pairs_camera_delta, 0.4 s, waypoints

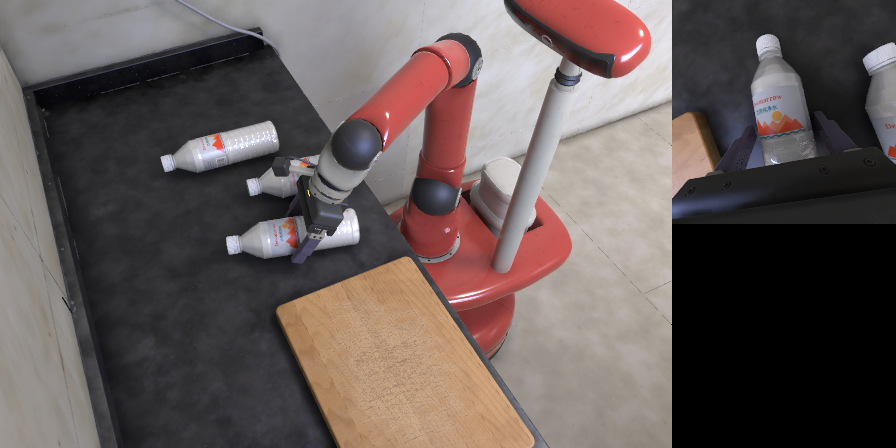R -71 22 1052, -46 63 62, -20 -76 62, 80. Camera 1635, 0 -64 -77

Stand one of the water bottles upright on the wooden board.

position x=-4 y=+5 z=+5 rotation rx=-0.3 ry=+0.1 rz=-0.1
